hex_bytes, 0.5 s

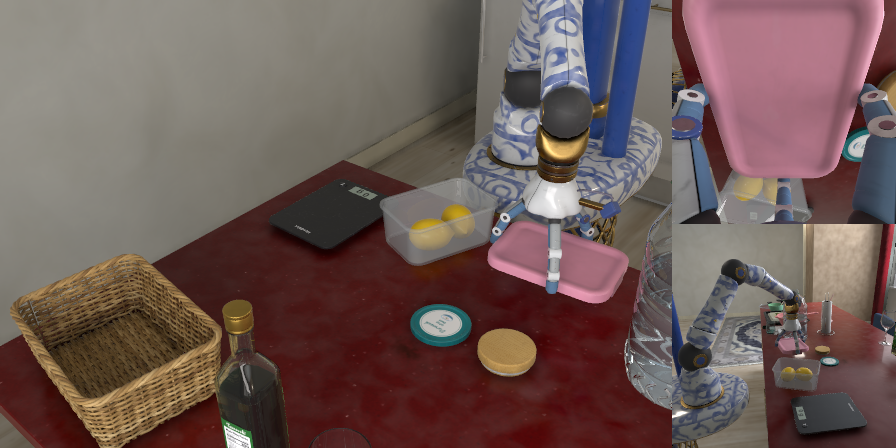R 302 710 1029, -3 100 3, -91 -2 -42, 142, tips 0 -88 142, 76 44 143, -72 41 145. Camera 786, -3 53 85, 100 5 0

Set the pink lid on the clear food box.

4CA94B63880282E37F01280D8027FD80F7ED7FB7F97FA7F4
